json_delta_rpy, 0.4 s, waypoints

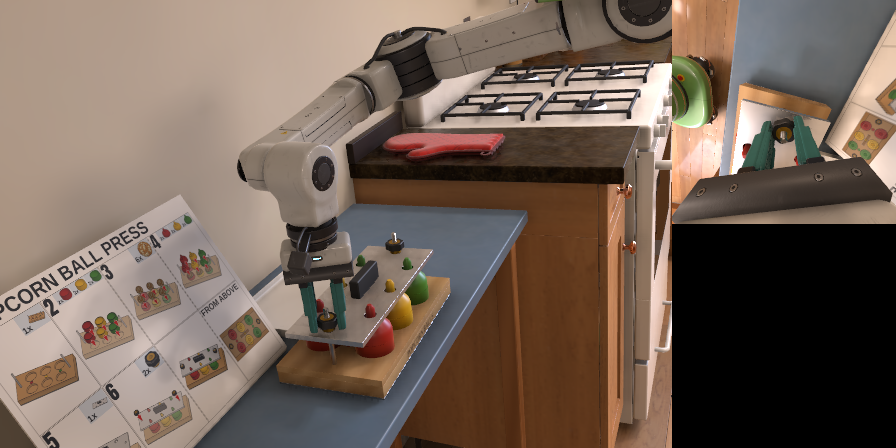R 764 254 106, 0 -1 -100, 94 34 0, 29. Base. Camera 388 1077 598, 36 -86 -36, -93 -33 -14

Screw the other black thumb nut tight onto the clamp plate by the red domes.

{"arm": {"position": {"x": -2.3, "y": 1.9, "z": 0.3}, "rotation": {"roll": 0.5, "pitch": -0.3, "yaw": -49.4}, "grip": 0.00}, "base": {"forward": -0.1, "left": -0.5, "turn_left": 0.0}}
